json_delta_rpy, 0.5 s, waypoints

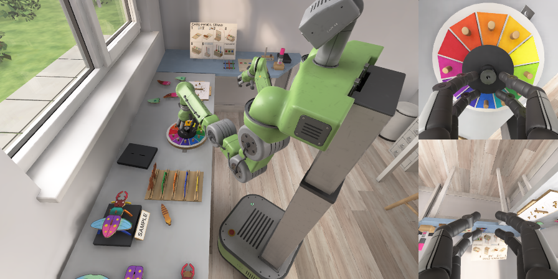R 527 -463 147, 51 -40 -76, 62 79 0, 25, tips 18 -21 146, 18 20 146, -18 20 146, -18 -20 147. L 564 31 52, 0 0 -100, -35 -94 0, 35, tips 19 26 146, 18 -25 146, -18 -22 145, -18 22 146. Base. Camera -72 652 840, 44 -56 -70, -78 -63 2

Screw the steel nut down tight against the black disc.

{"right": {"position": {"x": 0.1, "y": 1.0, "z": 0.5}, "rotation": {"roll": -0.2, "pitch": 0.0, "yaw": 0.7}, "thumb": {"thumb_x": -0.2, "thumb_y": -0.7, "thumb_z": 0.1}, "index": {"index_x": 0.0, "index_y": 0.8, "index_z": 0.3}, "middle": {"middle_x": 0.0, "middle_y": 0.7, "middle_z": 0.1}, "ring": {"ring_x": 0.0, "ring_y": -0.4, "ring_z": -0.2}}, "left": {"position": {"x": 1.3, "y": -14.4, "z": 0.0}, "rotation": {"roll": -0.3, "pitch": 0.0, "yaw": 50.7}, "thumb": {"thumb_x": 0.0, "thumb_y": -0.1, "thumb_z": -0.2}, "index": {"index_x": 0.0, "index_y": 0.5, "index_z": -0.1}, "middle": {"middle_x": 0.0, "middle_y": -3.0, "middle_z": 0.7}, "ring": {"ring_x": 0.0, "ring_y": 2.6, "ring_z": 0.7}}, "base": {"forward": 0.1, "left": -0.3, "turn_left": 0.0}}
